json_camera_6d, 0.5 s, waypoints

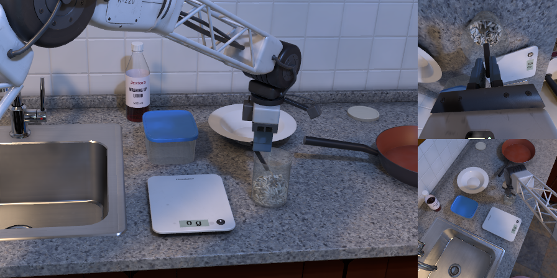R 114 9 1423, -6 88 47, -7 46 -88, 12. Camera 1694, 4 -89 -46
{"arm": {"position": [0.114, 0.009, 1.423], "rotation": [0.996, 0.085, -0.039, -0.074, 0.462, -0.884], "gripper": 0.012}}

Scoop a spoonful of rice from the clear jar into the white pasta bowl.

{"arm": {"position": [0.102, -0.002, 1.418], "rotation": [0.995, -0.030, -0.098, -0.073, 0.459, -0.886], "gripper": 0.000}}
